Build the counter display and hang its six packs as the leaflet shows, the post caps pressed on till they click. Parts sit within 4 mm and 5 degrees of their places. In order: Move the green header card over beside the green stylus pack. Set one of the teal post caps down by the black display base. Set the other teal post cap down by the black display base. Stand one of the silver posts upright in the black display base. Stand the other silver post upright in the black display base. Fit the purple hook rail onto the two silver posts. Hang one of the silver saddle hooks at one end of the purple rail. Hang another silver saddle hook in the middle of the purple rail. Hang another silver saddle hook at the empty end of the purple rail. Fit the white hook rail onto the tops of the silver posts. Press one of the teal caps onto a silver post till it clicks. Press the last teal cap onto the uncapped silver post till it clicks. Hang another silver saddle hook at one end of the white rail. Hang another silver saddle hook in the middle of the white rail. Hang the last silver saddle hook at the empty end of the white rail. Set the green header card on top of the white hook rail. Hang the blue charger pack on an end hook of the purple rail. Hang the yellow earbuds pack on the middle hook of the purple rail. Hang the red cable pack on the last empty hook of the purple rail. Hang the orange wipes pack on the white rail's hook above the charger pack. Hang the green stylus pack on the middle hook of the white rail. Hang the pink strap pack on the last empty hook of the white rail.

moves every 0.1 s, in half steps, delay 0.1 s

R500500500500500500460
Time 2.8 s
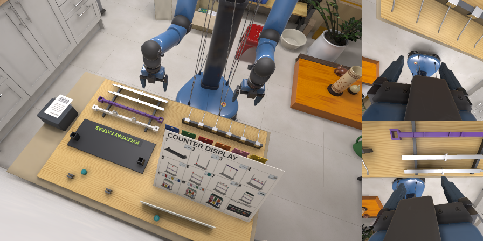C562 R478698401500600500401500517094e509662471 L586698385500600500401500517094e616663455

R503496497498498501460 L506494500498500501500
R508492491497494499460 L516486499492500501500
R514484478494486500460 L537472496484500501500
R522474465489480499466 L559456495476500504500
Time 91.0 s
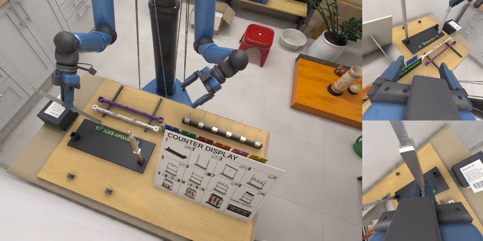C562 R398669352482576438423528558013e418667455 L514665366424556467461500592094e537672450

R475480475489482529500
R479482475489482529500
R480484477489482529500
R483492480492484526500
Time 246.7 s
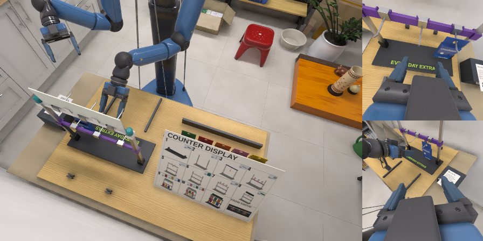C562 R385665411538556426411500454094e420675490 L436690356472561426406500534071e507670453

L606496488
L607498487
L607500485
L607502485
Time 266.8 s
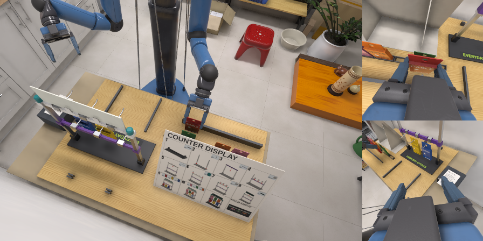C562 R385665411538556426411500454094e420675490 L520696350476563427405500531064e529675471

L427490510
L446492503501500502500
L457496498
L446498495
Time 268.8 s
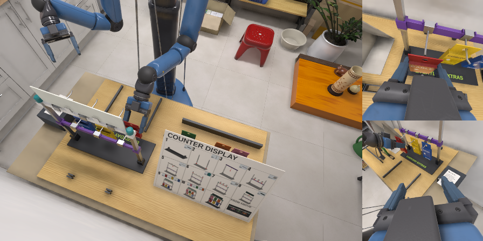C562 R385665411538556426411500454094e420675490 L458693340474561425406500533064e516672451

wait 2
L499502496
L499504492498500501500
L498502488
L495502485
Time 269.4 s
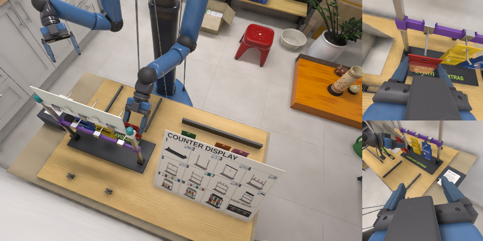C562 R385665412538556426411500454094e420675490 L458693340474561425406500533064e515672451

L494504483
L494504481
L493502479
L492500477
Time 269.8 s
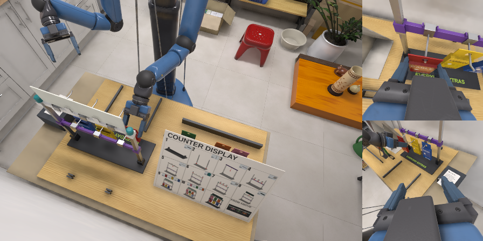C562 R385665411538556426411500454094e420675490 L457694336474560425406500533064e514670447

L492498475
L492498475
L493498479
L496502487
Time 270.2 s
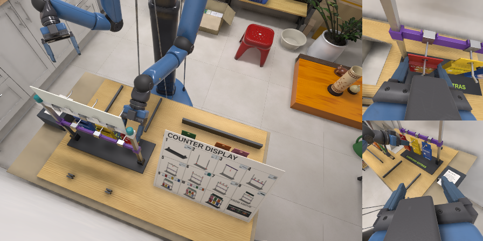C562 R385665412538556426411500454094e420675490 L455694330474560425406500533064e511668443

hold
hold
hold
hold
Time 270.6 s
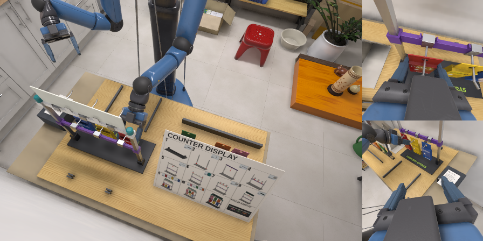C562 R385665411538556426411500454094e420675490 L454694329474560425406500533064e510668441

hold
L500500500500500500513
hold
hold
hold
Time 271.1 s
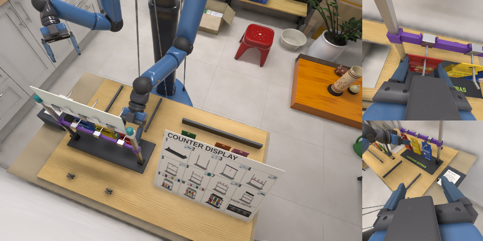C562 R385665411538556426411500454094e420675490 L454694329474560425406500533066e510668441

hold
hold
L502498506
L506494519
L511490534
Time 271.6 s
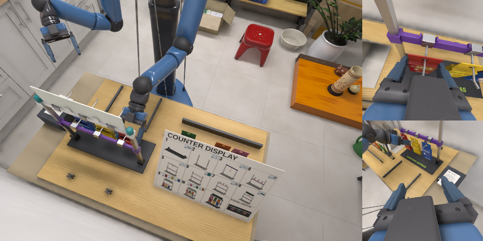C562 R385665411538556426411500454094e420675490 L455694329474560425406500533077e511668442

L516486547
L524486551500500500497
L533486548
L552488535
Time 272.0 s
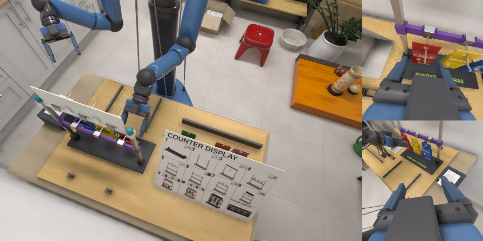C562 R385665412538556426411500454094e420675490 L458692338474560425406500533077e515671450

L576490519
L594492509
L602496503499500498497
L606498502
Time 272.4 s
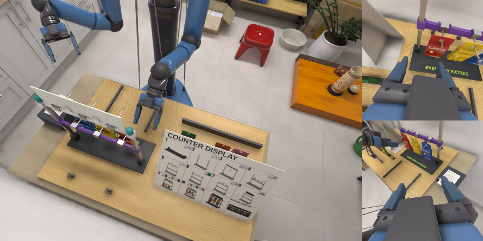C562 R385665412538556426411500454094e420675490 L474689343473560425406500533074e522674458

L606502502500500500500
L596504502
L582504500498500501500
L568504500
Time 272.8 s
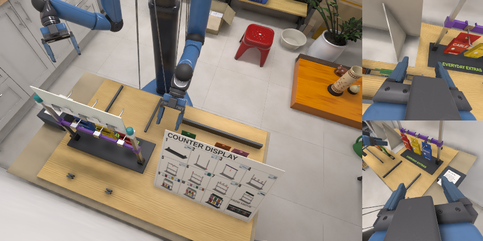C562 R385665412538556426411500454094e420675490 L497690343473560425406500534071e527675463

L552504499
L554506499
L573510498
L590512497
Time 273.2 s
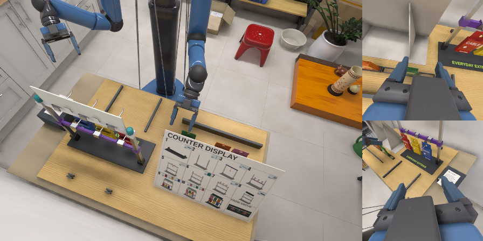C562 R385665412538556426411500454094e420675490 L511691343473560425406500534071e529675465

L600514496
L604516495
L604520495
L602522495502500499500
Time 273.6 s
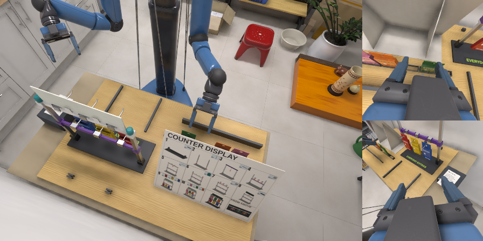C562 R385665412538556426411500454094e420675490 L532694342473560425406500534071e531675463

L601522493
L587524490503498497500
L564526483
L537526477502500499500
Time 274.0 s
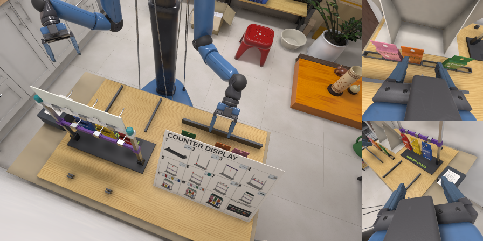C562 R385665412538556426411500454094e420675490 L553699340473561425406500534071e537674456

L513522477
L501514483
hold
L498500501
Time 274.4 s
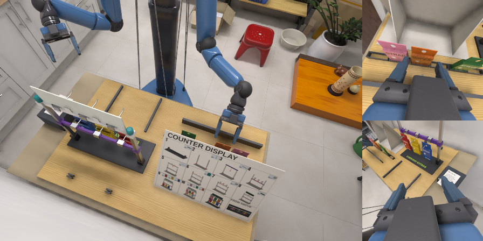C562 R385665411538556426411500454094e420675490 L558704335473561426406500534071e540672451

hold
L500500500
hold
hold
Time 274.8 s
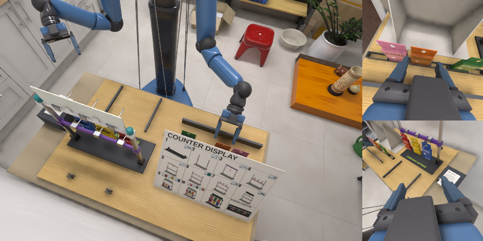C562 R385665412538556426411500454094e420675490 L558704335473561426406500534071e540672451

hold
L497506492
L495512485
L494516481
L493516479
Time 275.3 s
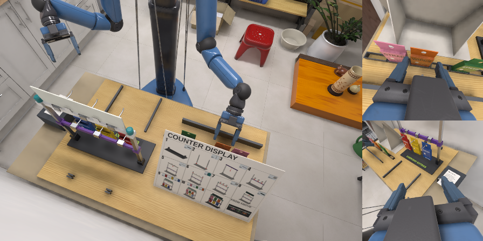C562 R385665412538556426411500454094e420675490 L557706333473561426406500534071e540672450

L493516479
L494516481
L495512485
L494510489
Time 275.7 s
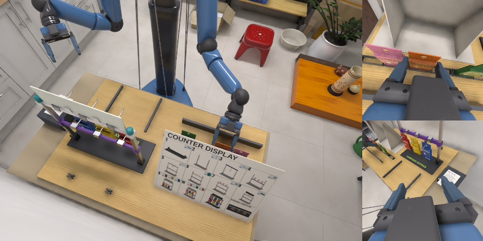C562 R385665411538556426411500454094e420675490 L556709329473561426406500534071e541671446

hold
L499500498
L502498499500500500497
L500500500500500500496
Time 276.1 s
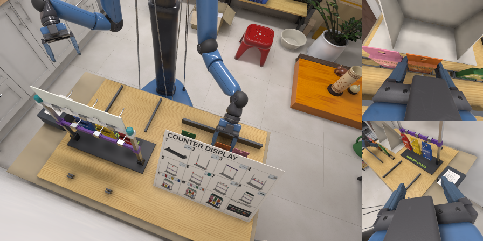C562 R385665411538556426411500454094e420675490 L555711327473561426406500534071e541670445

hold
L500500500500500500497
hold
hold
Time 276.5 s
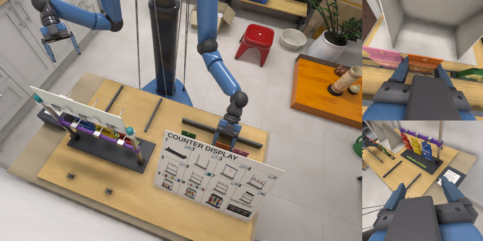C562 R385665411538556426411500454094e420675490 L555711327473561426406500534065e541670445

L500498500500500500497
hold
L500500500500500500496
L501500502500500500508
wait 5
L500488500
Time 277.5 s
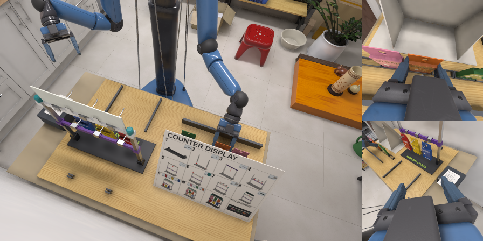C562 R385665411538556426411500454094e420675490 L555711327473561426406500534064e541670445

L501476502
L503466508
L504464518
L507466533
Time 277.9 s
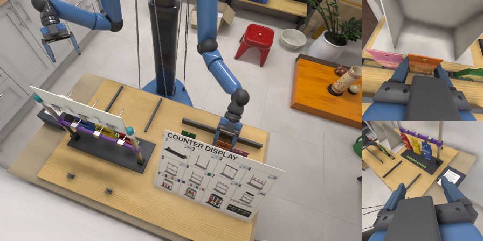C562 R385665411538556426411500454094e420675490 L555706328473562426406500534064e541670445

L507472546
L488476544
L461478534
L432476529
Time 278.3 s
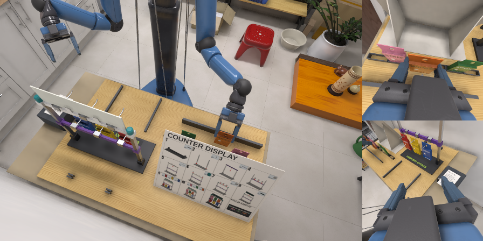C562 R385665412538556426411500454094e420675490 L556700336473562426406500534064e538673452

L412472527
L404470528498498501500
L404470528
L403470526
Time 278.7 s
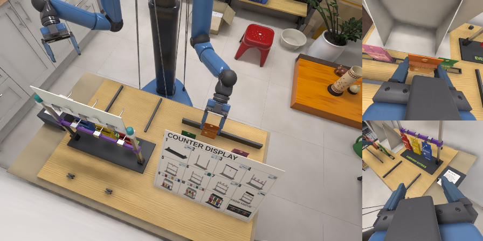C562 R385665411538556426411500454094e420675490 L538694343474561425406500533064e532675462

L403468524
L403468524501502502500
L405468524
L412472521
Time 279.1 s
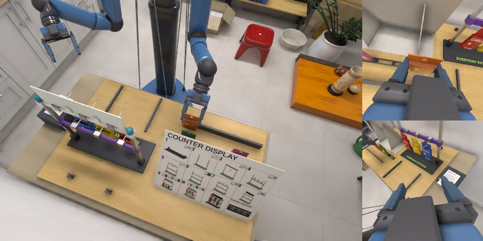C562 R385665412538556426411500454094e420675490 L516687349474561425406500533064e529675469

L422474518
L439478514
L453484510
L448482509
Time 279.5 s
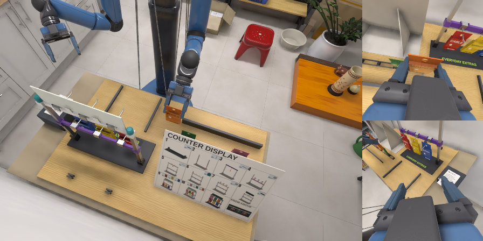C562 R385665412538556426411500454094e420675490 L500681354474561425406500533064e529675470

L433476514
L417472517
L405470517
L402468516
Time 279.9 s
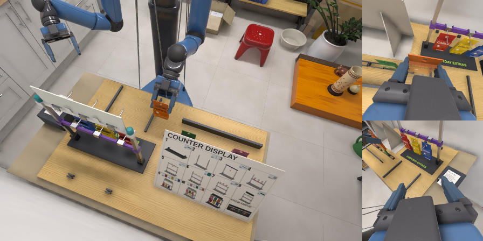C562 R385665411538556426411500454094e420675490 L485677357474561425406500533064e527675468

L402470516
L401470514
L399470513
L401468512
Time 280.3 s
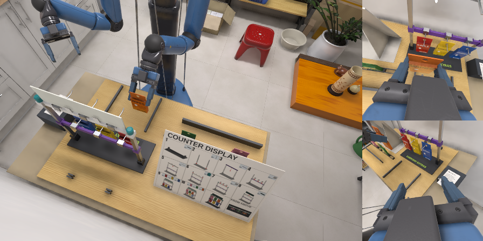C562 R385665411538556426411500454094e420675490 L463670361474561425406500533064e520674460

L401470512
L400472510
L399470509
L400470510
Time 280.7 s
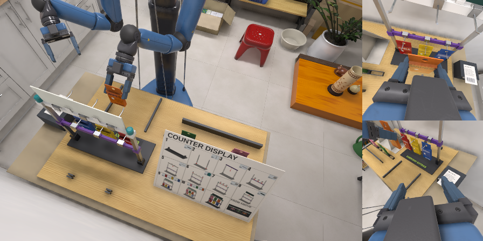C562 R385665411538556426411500454094e420675490 L441663363474561425406500533064e507670453

L402472510
L417476503
L432482493
L453494480
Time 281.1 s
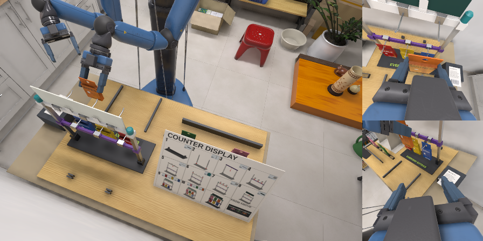C562 R385665412538556426411500454094e420675490 L420657365474561425406500533064e492663447

L471502472
L485504469
L491504473
L497504486
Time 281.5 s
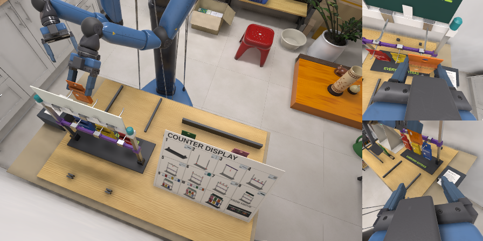C562 R385665411538556426411500454094e420675490 L412657360473561425406500533064e486659443

hold
hold
hold
hold
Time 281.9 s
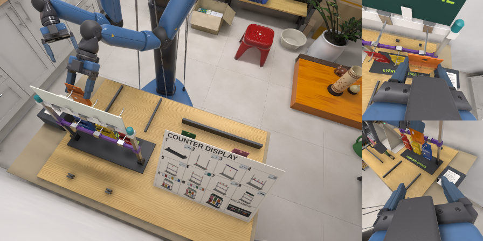C562 R385665411538556426411500454094e420675490 L411658358473561426406500533064e486658443

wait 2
L501498496
L499500490497502499500
L497502486
L497502484
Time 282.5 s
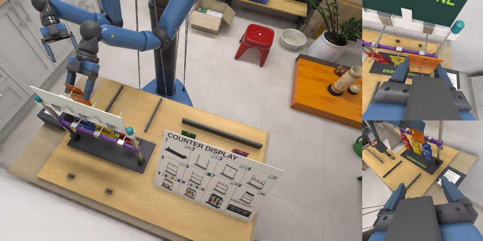C562 R385665412538556426411500454094e420675490 L411658357473561425406500534064e486658442

L494504483
L494506483
L495504479
L494500475
